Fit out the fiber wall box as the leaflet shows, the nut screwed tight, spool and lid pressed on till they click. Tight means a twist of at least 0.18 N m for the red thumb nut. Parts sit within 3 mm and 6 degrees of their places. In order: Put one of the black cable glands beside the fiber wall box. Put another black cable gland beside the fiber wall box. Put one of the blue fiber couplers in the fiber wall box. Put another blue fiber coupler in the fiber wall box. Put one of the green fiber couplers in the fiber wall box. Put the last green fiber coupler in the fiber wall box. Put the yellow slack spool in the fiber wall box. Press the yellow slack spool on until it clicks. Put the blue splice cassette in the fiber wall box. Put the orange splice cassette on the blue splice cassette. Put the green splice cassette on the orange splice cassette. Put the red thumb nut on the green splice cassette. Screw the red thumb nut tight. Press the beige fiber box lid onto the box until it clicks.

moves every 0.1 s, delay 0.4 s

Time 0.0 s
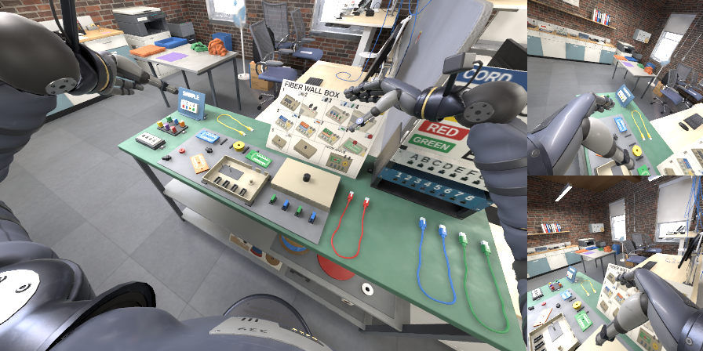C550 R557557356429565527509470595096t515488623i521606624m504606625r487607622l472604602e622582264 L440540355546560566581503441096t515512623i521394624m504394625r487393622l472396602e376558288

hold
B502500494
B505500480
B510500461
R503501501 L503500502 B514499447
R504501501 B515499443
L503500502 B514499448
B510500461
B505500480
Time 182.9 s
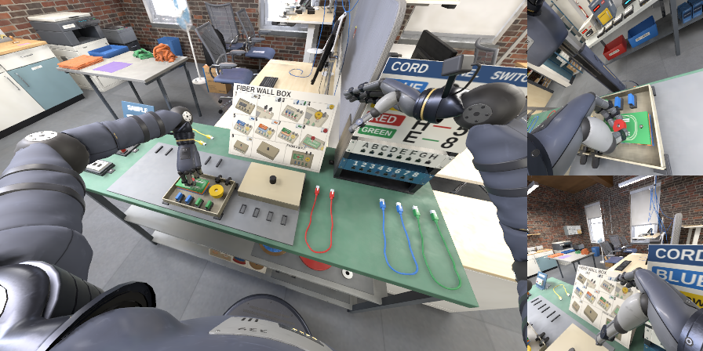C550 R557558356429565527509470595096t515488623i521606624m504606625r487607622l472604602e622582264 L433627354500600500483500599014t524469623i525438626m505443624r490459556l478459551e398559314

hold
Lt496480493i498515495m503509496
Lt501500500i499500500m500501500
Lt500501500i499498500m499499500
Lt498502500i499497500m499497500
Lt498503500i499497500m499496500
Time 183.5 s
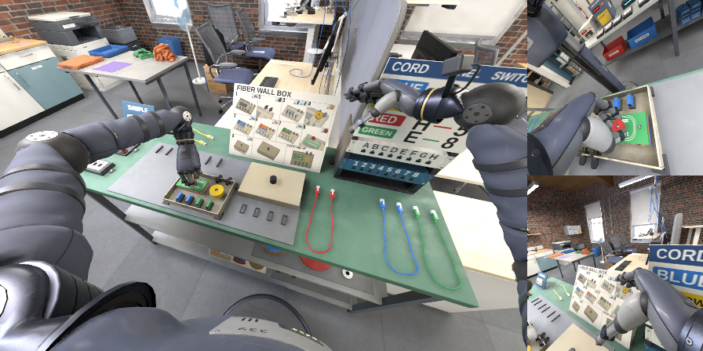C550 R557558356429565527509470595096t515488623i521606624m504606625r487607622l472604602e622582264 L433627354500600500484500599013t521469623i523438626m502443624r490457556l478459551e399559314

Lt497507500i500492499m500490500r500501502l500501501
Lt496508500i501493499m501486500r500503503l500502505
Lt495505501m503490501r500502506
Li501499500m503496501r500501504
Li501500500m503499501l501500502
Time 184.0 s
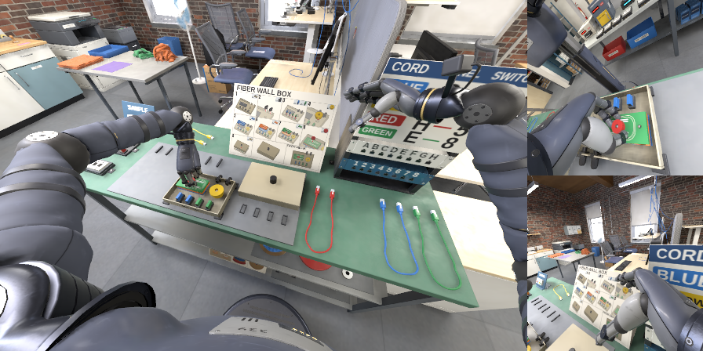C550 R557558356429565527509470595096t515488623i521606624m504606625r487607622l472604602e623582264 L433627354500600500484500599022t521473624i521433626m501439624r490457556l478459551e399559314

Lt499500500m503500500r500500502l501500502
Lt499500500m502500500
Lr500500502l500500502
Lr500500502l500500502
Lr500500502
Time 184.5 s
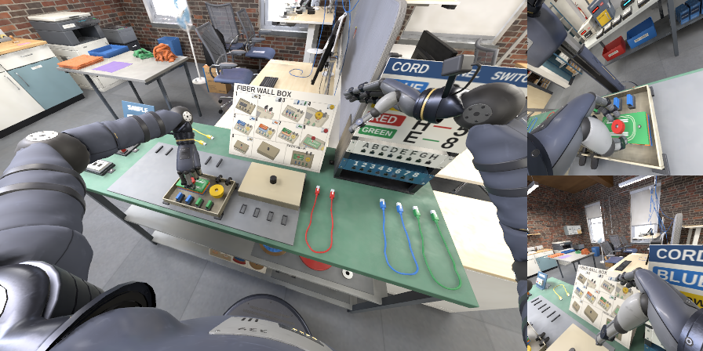C550 R557558356429565527509470595096t515488623i521606624m504606625r487607622l472604602e623582264 L433627354500600500484500599037t516479625i523427625m505427625r490460562l478461556e399559314

Lr500500502
hold
L500499500500493500500t500499500i500501500m500501500
L500499500500482500500
L500499500500475500500e489498492
L500500500500473500500
L500499500500478500500
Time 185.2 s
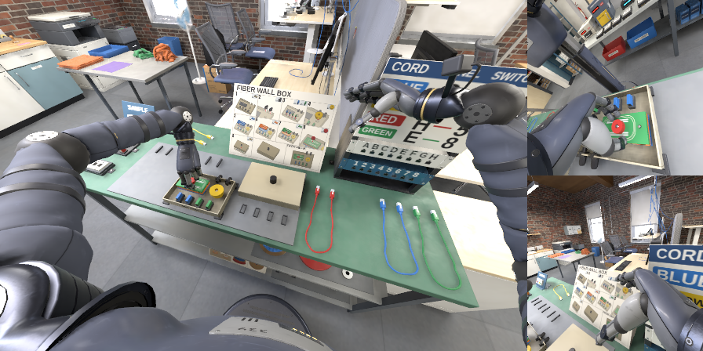C550 R557558356429565527509470595096t515488623i521606624m504606625r487607622l472604602e622582264 L433627354500600500483500599037t515479625i523427625m506427625r490460566l478461559e399559314

L500499499500489499500
hold
hold
Lt499496500i500504500m500504500
Lt499495500i500505500m500505500
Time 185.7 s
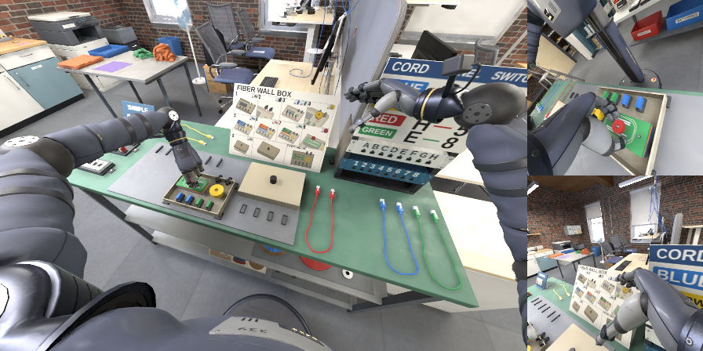C550 R557557356429565527509470595096t515488623i521606624m504606625r487607622l472604602e623582264 L433627355500600500446500584035t516478625i523428625m506428625r490460566l478461559e393559310

Lt500495500i500505500m500505500
Lt500495500i500505500m500505500
Lt500495500i500505500m500505500
Lt500500499i500505500m500505500
Lt500501500i500501500m500505500
Lt501490497i500505498m500503498
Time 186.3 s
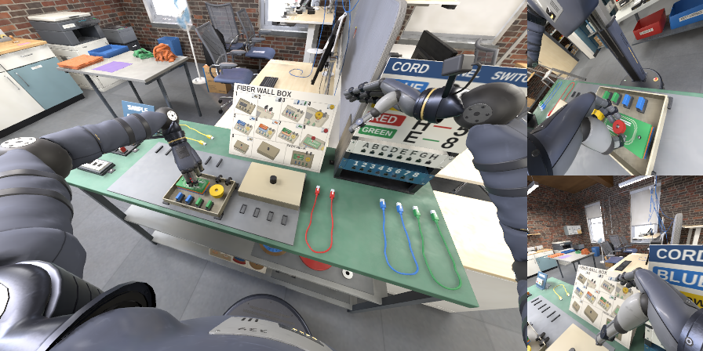C550 R557557356429565527509470595096t515488623i521606624m504606625r487607622l472604602e623582264 L433627354500600500445500584026t515474625i523433625m506433625r490460566l478461559e393559309

Lt503472491i498513496m499510495r500500498l500500498
Lt505458481i497520492m499517491r500500497l501500497
L500500500500501500500t506456478i496522491m499520490r500500497
L501500499500505500500i496523490m499520489r500500497l501499498
L502500499500510501500m500520489r500500497l501500498
L504500499500516500500t507458477i498524490m503518490r500500497l500500498
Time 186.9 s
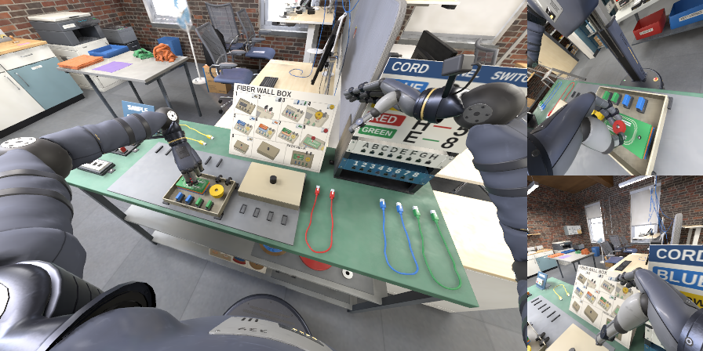C550 R557558356429565527509470595096t515488623i521606624m504606625r487607622l472604602e623582264 L433627354500600500445500584017t515470624i524437625m506438625r490460565l478461558e393559309

L505500499500520500500t507458477i499525489m505514492r500500497l500500498
L503500499500522500500
L500500498500523500500t499458478m500514493r500499497l500499498e511496509
L500500498500524500500
L500501498500523501500t495459478i497528488l500499498
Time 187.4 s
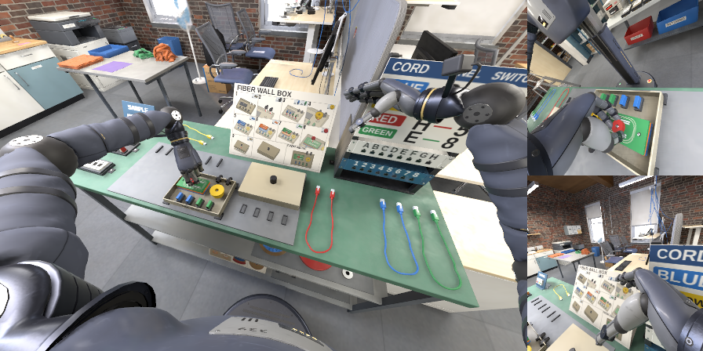C550 R557557356429565527509470595096t515488623i521606624m504606625r487607622l472604602e623582264 L434627354500600500457500591015t516469624i521436626m502442623r490460561l479460555e395559311

L500501498500519501500m502511494r499499499l500499499
L499500498500514500500t492460478
L498500499500508500500
Lt489459478i493526489m499509495r500498499
hold
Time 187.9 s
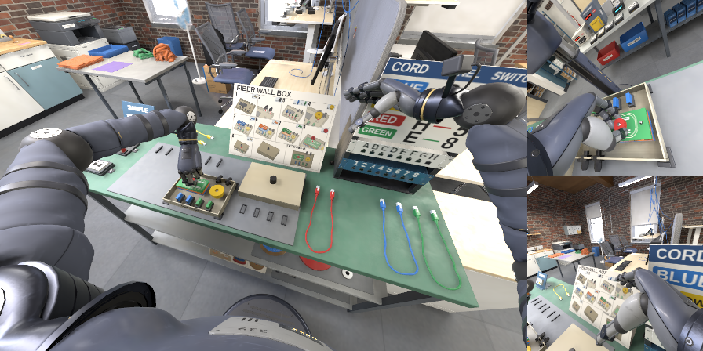C550 R557558356429565527509470595096t515488623i521606624m504606625r487607622l472604602e622582264 L434627355500600500497500600012t524467624i523435626m504445623r491459557l479459552e400558315

Lt487459477i494527488
hold
Lt488460478i497528488m501510495
hold
hold
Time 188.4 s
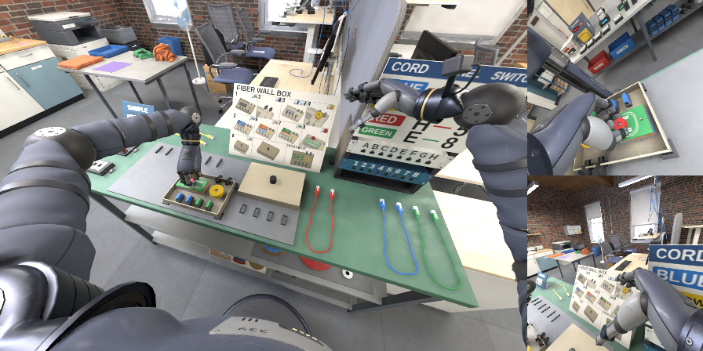C550 R557558356429565527509470595096t515488623i521606624m504606625r487607622l472604602e622582264 L434627354500600500509500600013t525468624i524435626m504445623r490457556l478458551e401558316

Lt493478492i498515495m501505497
Lt500499500i499500500m500501500
Lt500501500i499498500m500498500
Lt499502500i499497500m500497500
Lt498503500i500496500m500496500
Lt496507500i500493500m500489501r500501502l500501501
Lt492510500i501495500m501484502r500504504l500501504
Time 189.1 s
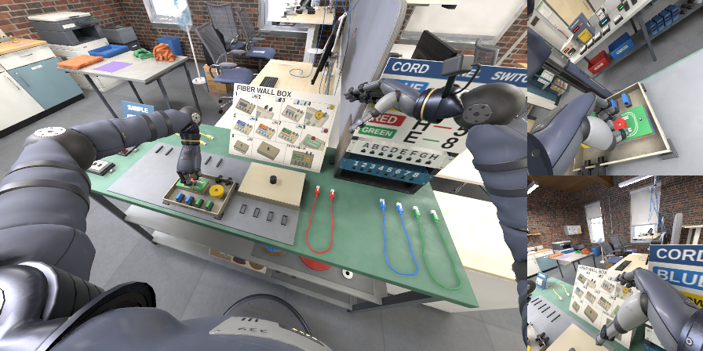C550 R557558356429565527509470595096t515488623i521606624m504606625r487607622l472604602e622582264 L434627354500600500509500600015t525469624i523434626m504445623r490457556l478458551e401558316

Lt492507500i501498499m502488501r500501505l500501503
Lt495503500r500501503l501501505
Lt497500500m501499500r500499504
Ll501501504
Lr500500503
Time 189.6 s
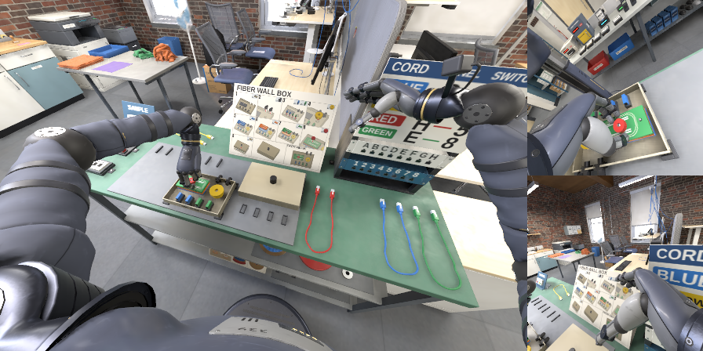C550 R557558356429565527509470595096t515488623i521606624m504606625r487607622l472604602e623582264 L434627354500600500510500600037t518479624i523426626m505428625r490459560l478460554e401558316

hold
Lr500500502
Lr500501501
Lr500501501
hold
L503498500500499500500
L508494500500496501500
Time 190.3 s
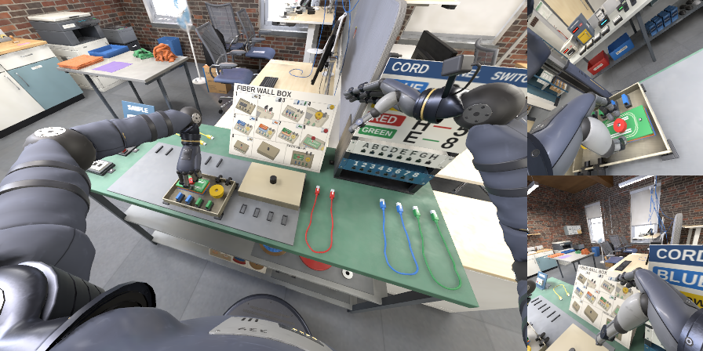C550 R557558356429565527509470595096t515488623i521606624m504606625r487607622l472604602e622582264 L434627354500600500510500600038t515480624i523427625m506427625r490459565l479461559e401558316

L518491501500490503500
L530491503500483505500
L541492504499477506500e522498514
L547493505498473507500
L550492505498472508500
L551492505497471507500
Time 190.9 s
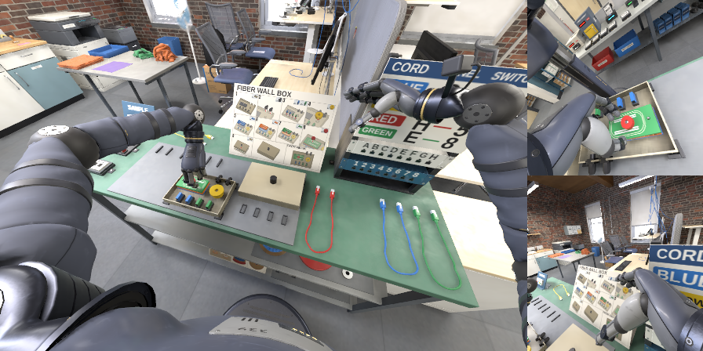C550 R557558356429565527509470595096t515488623i521606624m504606625r487607622l472604602e623582264 L440624355497600500499500600038t515479624i523427625m506427625r490460566l479461559e403558317

L550493505497471507500
L549493506496471507500e527499509
L549493506495471506500e526499508
L549492506495471505500e524500507
L549493506494471505500e524501505
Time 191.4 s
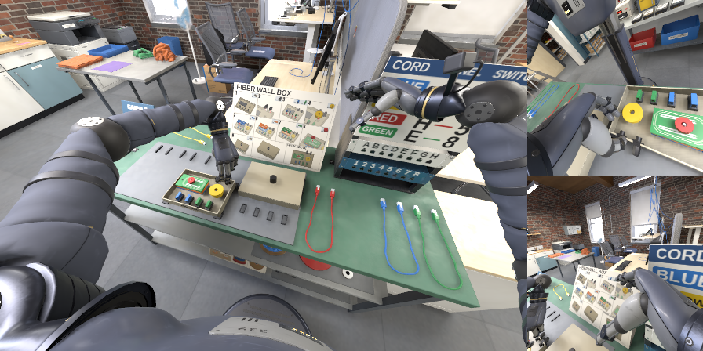C550 R557557356429565527509470595096t515488623i521606624m504606625r487607622l472604602e622582264 L465619357485598491451500587038t515479624i523427625m506427625r490460566l479461559e416558324

L549492507493470504500e523500504
L546494506493471503500e517501502
L543496505494473502500e513502502
L535500505495479501500e512504501
L523507503497486500500e507505500
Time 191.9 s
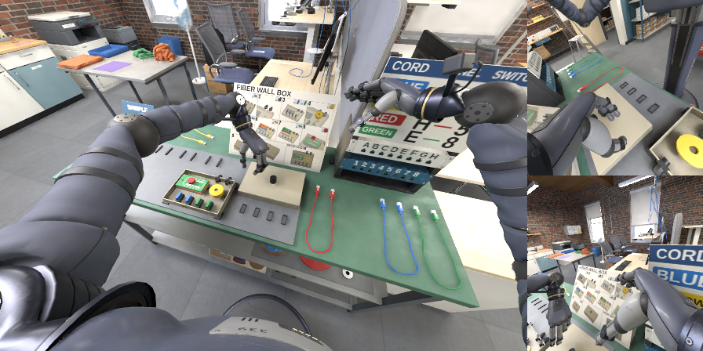C550 R557558356429565527509470595096t515488623i521606624m504606625r487607622l472604602e622583264 L492616360484594472413500549038t515479624i523427625m506427625r490460566l479461559e431559328

L511511501499492500500
L503507501
L500502501
L500501500
L500500499500500500500
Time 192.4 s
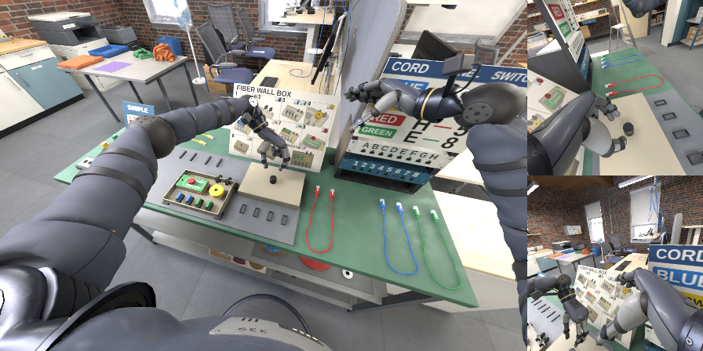C550 R557557356429565527509470595096t515488623i521606624m504606625r487607622l472604602e622582264 L510616361494591458401500513038t515479624i523427625m506427625r490460566l479461559e439560329

L500500500
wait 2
L499504494t500502500i500498500m500498500
L498509488
L498515487
L499517488
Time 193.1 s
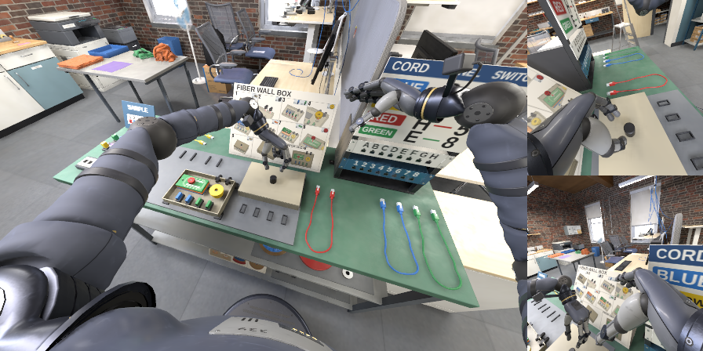C550 R557557356429565527509470595096t515488623i521606624m504606625r487607622l472604602e622582264 L511617362495591458401500511038t515479624i523427625m506427625r490460566l479461559e440561329

L499515493
L500510497
L500505499
hold
hold
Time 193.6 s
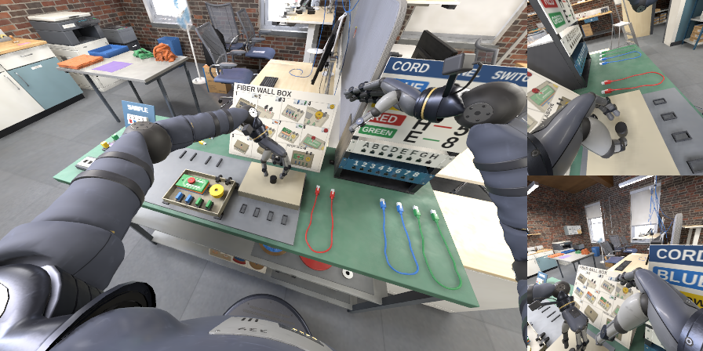C550 R557557356429565527509470595096t515488623i521606624m504606625r487607622l472604602e623582264 L510623357495591458401500512041t515481624i523425625m506425625r490460566l479461559e435563328

L500500500t500496500i500503500m500503500
Lt500495500i500504500m500504500
Lt500495500i500504500m500504500
Lt500496500i500504500m500504500
Lt500497500i500504500m500504500
Lt500497500i500504500m500504500
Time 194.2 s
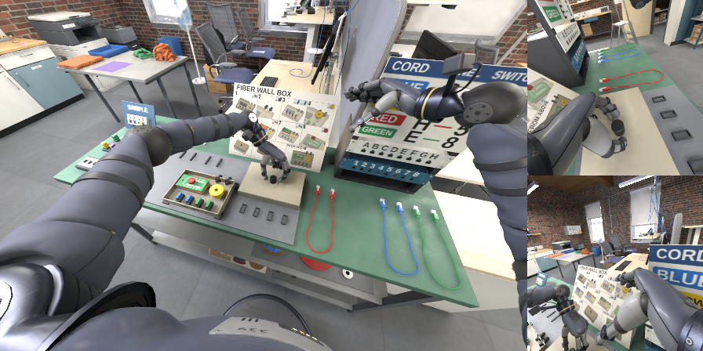C550 R557557356429565527509470595096t515488623i521606624m504606625r487607622l472604602e622582264 L510626356495591458401500512040t515480624i523426625m506426625r490460566l479461559e435565328

Lt500497500i500504500m501504500
Lt500496500i500504500m501504500
Lt500501500i500504500m500504500
Li500504500m500504500
Lt500499500i501500500m499500500
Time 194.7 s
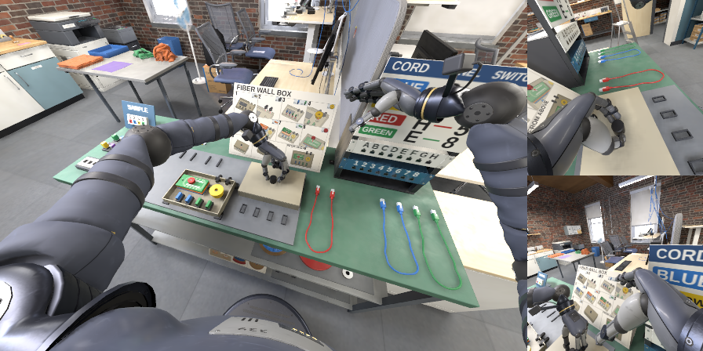C550 R557557356429565527509470595096t515488623i521606624m504606625r487607622l472604602e622582264 L510626356495591458401500512027t515474624i523432625m506432625r490460566l479461559e435565328

Lt501487497i500504498m500504498r500500499l500500499
Lt502475493i499510497m499509496r500500497l500500498
Lt503469488i498514495m499514494l501500497
L500498500r500500497
L500491500i497515495m500515494r500500497l501499497
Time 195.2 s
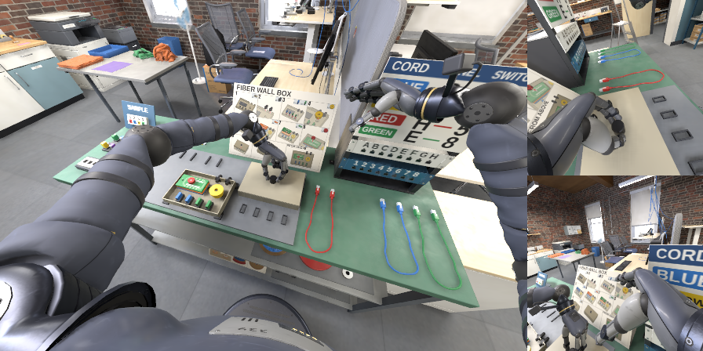C550 R557557356429565527509470595096t515488623i521606624m504606625r487607622l472604602e622582264 L510626356495591458401500512023t515475624i524437625m506437625r490460566l479461559e435565328

L499482500r500500497e496488501
L495470499m500516493r500500497l500500498e491482501
L487463498t503472489i497516494r500499497l500500498e483480499
L470470496e471483496
L455481495e460489490
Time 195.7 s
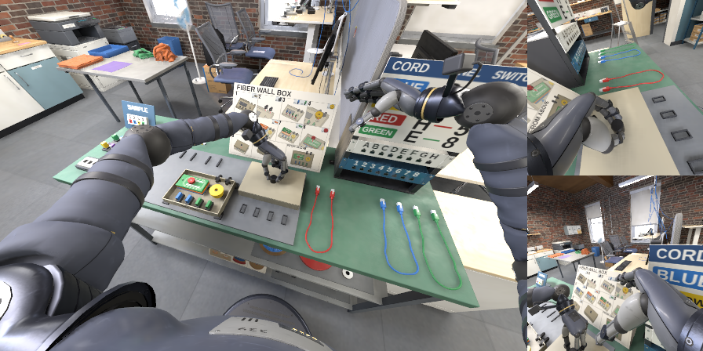C550 R557557356429565527509470595096t515488623i521606624m504606625r487607622l472604602e622582264 L510624356495591458401500512018t515470624i524437625m505437625r490460562l479461556e435564328

L446492493r499499498l500499499e456495486
L443497493e456497483
L443500492e458498480
L444499493r500499499l500499499e462499479
L444498493e465496478
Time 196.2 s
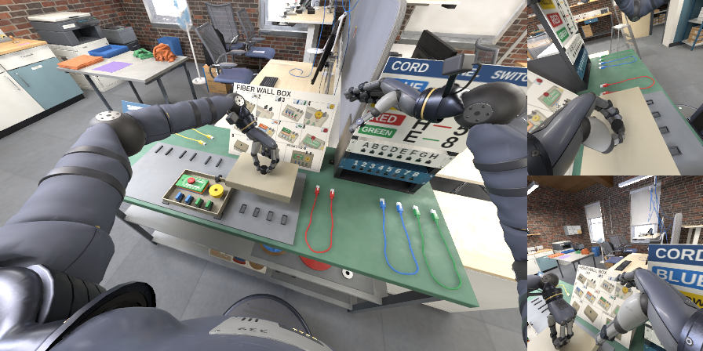C550 R557558356429565527509471595096t515488623i521606624m504606625r487607622l472604602e622582264 L498611355495591458401500512018t515470624i524437625m506437625r491459558l479460553e422556326

L443501492e469499479
L445500493e472498479
L450502494
L460505495
L472510496
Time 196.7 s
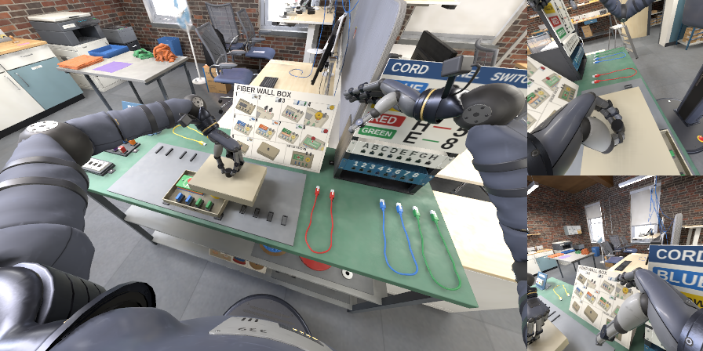C550 R557558356429565527509470595096t515488623i521606624m504606625r487607622l472604602e622582264 L468610351495591458401500511018t515470624i524437625m506437625r490458556l478458551e400555315

L485511498
L495509500
L500506500
hold
hold
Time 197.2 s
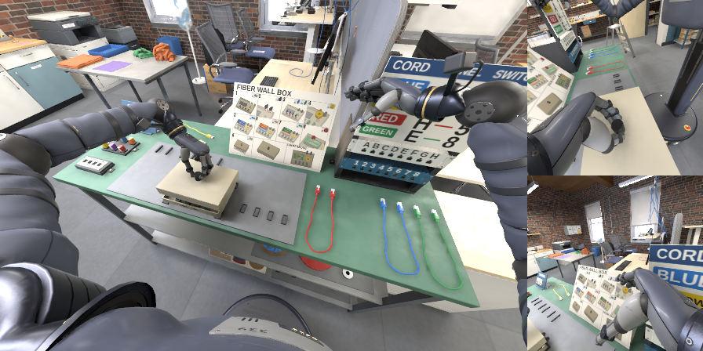C550 R557557356429565527509470595096t515488623i521606624m504606625r487607622l472604602e623582264 L443613347495591458401500511018t515470624i524437625m506437625r490458556l478458551e388555305

hold
L500499500
L500500500
L499503500502500499500
L497507500503500498500
L497509499502499498500
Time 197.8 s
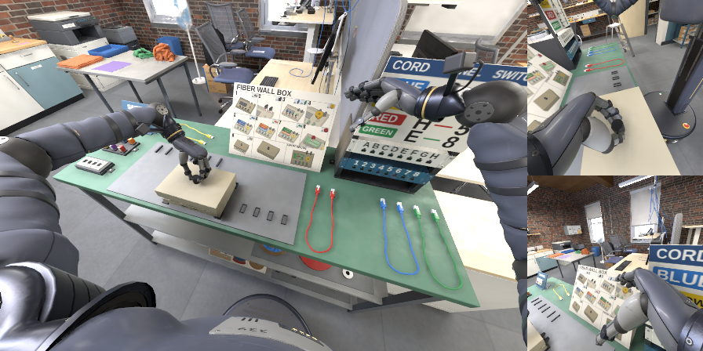C550 R557557356429565527509470595096t515488623i521606624m504606625r487607622l472604602e623582264 L443615347495591458401500512018t515470624i524437625m506437625r490458556l478458551e388556305

L499509499501499498500
L500506500
L500503500
hold
hold
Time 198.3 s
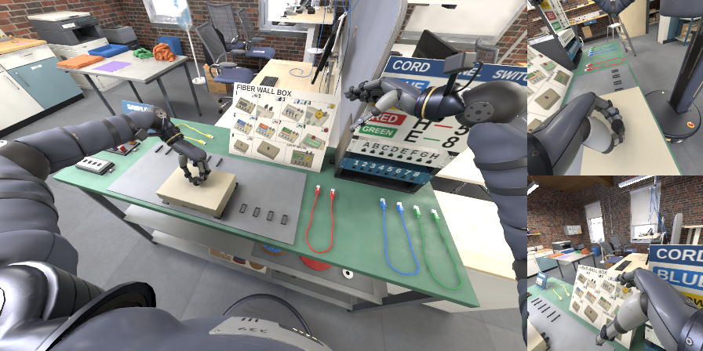C550 R557557356429565527509470595096t515488623i521606624m504606625r487607622l472604602e623582264 L442618347497592461401502511018t515470624i524437625m506437625r490458556l478458551e387557304

L500504500t504468486i497518493m499517491r500499500
L500508500t504465484i497519492m499519490
L500511500
L500514500t504464484
L499515500t504463483i496518493m501517492
hold
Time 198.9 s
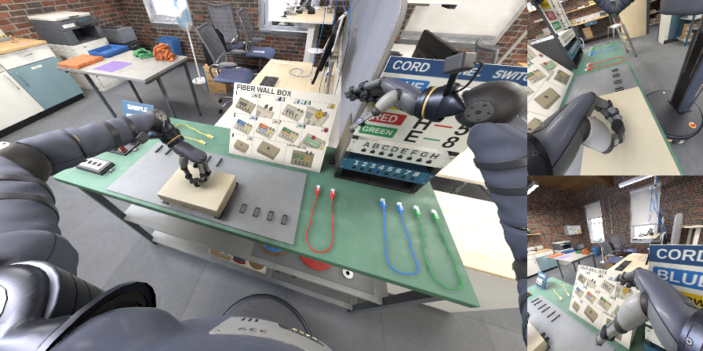C550 R557557356429565527509470595096t515488623i521606624m504606625r487607622l472604602e622582264 L442620348498592461401503511017t515470624i524437625m506437625r490458556l478458551e387558304

hold
hold
hold
L499510498
L499507498
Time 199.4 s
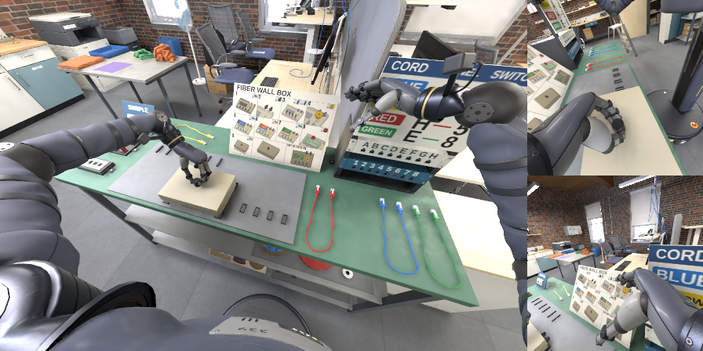C549 R557557356429565527509470595096t515488623i521606624m504606625r487607622l472604602e622582265 L442620349499592462401503511017t517470624i524438625m507438624r490457556l478458551e387558305

L500504498
L500500498
L500498498e499495499
L500497499
L500496499
hold
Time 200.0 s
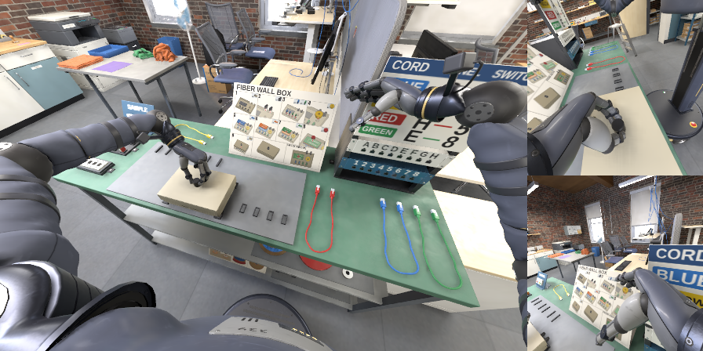C550 R557557356429565527509470595096t515488623i521606624m504606625r487607622l472604602e622582264 L442620348498592461401503511018t517470624i524437625m507438625r490457556l478458551e387558304

hold
hold
L500500500t505463483m498518491
L501502500
hold
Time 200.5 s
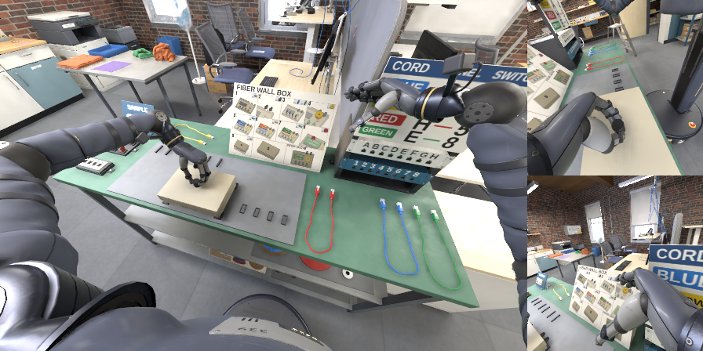C550 R557557356429565527509470595096t515488623i521606624m504606625r487607622l472604602e623582264 L442620347498592461401502511018t516470624i523437625m507437625r490457556l478458551e387557304

L500501499
hold
hold
Lt502480494i499510497m499510496
Lt500499500i500501500m500501500
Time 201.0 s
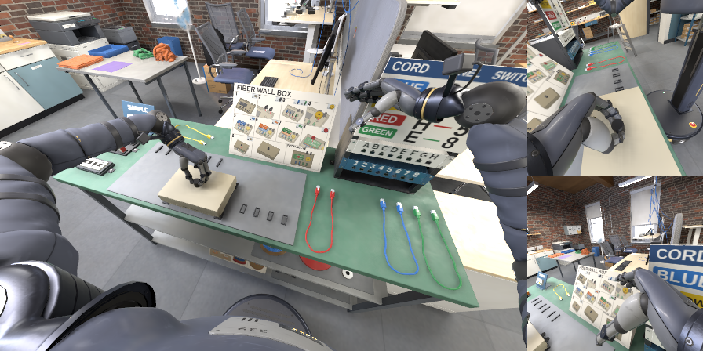C550 R557557356429565527509470595096t515488623i521606624m504606625r487607622l472604602e622582264 L442620348498592461401503511018t516470624i523437625m507437625r490457556l478458551e387558304

Lt500501500i500499500m500498500
Lt500502500i499497500m500497500
Lt500503500i499496500m500496500
Lt500507500i500492500m500492500r500501502l500501501
Lt500509500i501491500m500489500r500502504l500501503
Lt499507500m500490500r500501503l500501503
Lt499503500r500501506l501501506
Lm500499500
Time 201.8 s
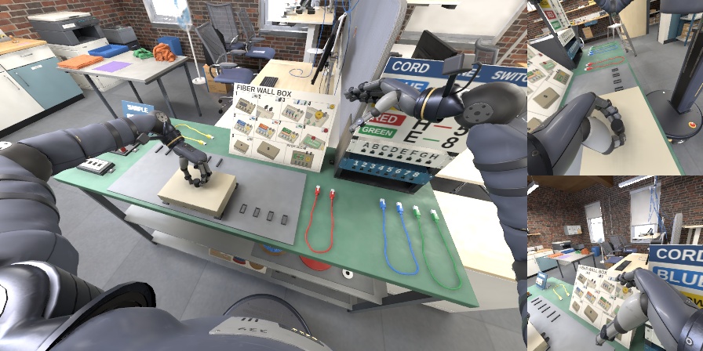C550 R557557356429565527509470595096t515488623i521606624m504606625r487607622l472604602e623582264 L442620347498592461401502511026t516474624i523433626m507434625r490457556l478458551e387558304

L500499497500498500500m500502500r500501505l501501504
L501498493500493499500r500500502
L502495486499486498500r500500502
L503492478498479497500
L503490473497473496500
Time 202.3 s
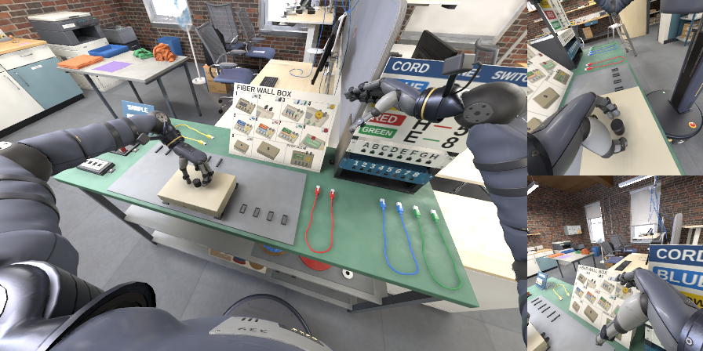C550 R557557356429565527509470595096t515488623i521606624m504606625r487607622l472604602e622582264 L442621347498592461401502511043t515482624i524425625m507423625r490460564l479460558e387558304

L504489471497469494500
L505489476498467494500
L505489484499467494500
L506489494500467494500
L506490503500467494500
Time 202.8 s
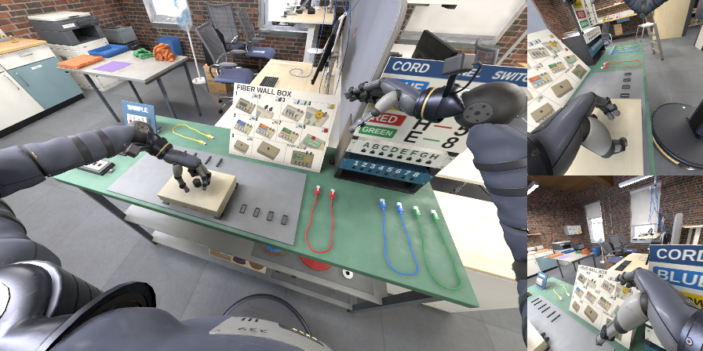C550 R557557356429565527509470595096t515488623i521606624m504606625r487607622l472604602e623582264 L445616336520590461405508469042t515482624i524425625m507425625r490460566l479461559e373555284

L506491508500469494500
L505492509501473495500
L505493508501477496500
L505493508501480497500
L504494510501483498500
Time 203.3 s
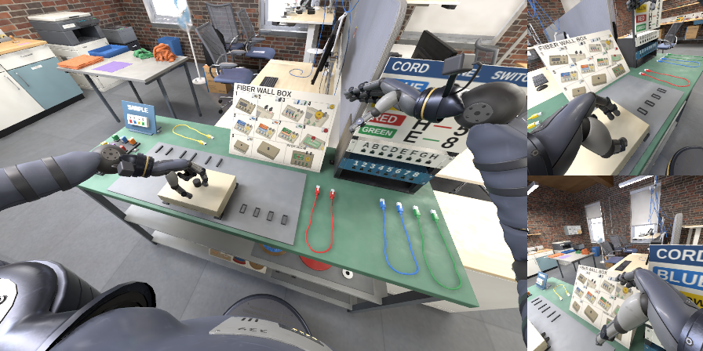C550 R557557356429565527509470595096t515488623i521606624m504606625r487607622l472604602e622582264 L448611334546587479437515424042t515482624i524425625m507425625r490460566l479461559e366552266

L504495511502486498500
L504496511501487498500
L503497511501487498500
L503496515501485498500
L505494523502482497500
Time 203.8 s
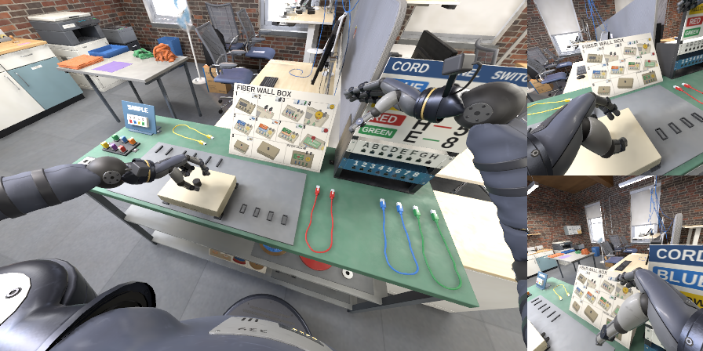C550 R557557356429565527509470595096t515488623i521606624m504606625r487607622l472604602e622582264 L451608339554584501471520406042t515482624i524425625m507425625r490460566l479461559e365550260

L506493531503479497500
L506492536503477498500
L507492541503475498500
L508492540504476497500
L507493532504480498500
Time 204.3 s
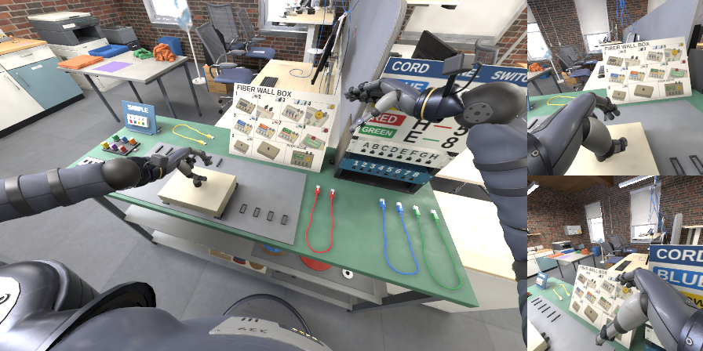C550 R557557356429565527509470595096t515488623i521606624m504606625r487607622l472604602e623582264 L453605349555581518499523403042t515482624i524425625m507425625r490460566l479461559e366552265

L504496521502486499500
L501498510
L500500503500498500500
hold
hold
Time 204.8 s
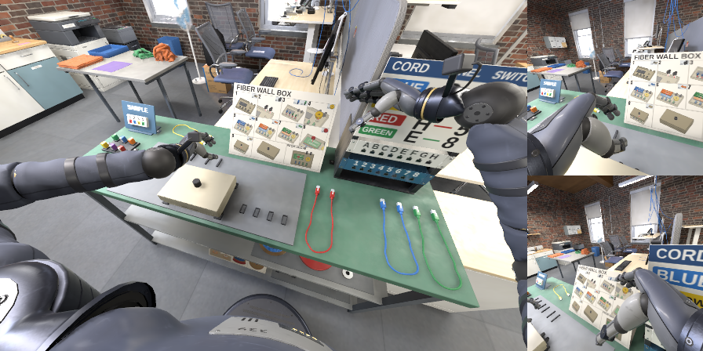C550 R557557356429566527509471595096t515488623i521606624m504606625r487607622l472604602e622582264 L457601369547577544537528411042t515482624i524425625m507425625r490460566l479461559e373557285

hold
hold
hold
hold
hold
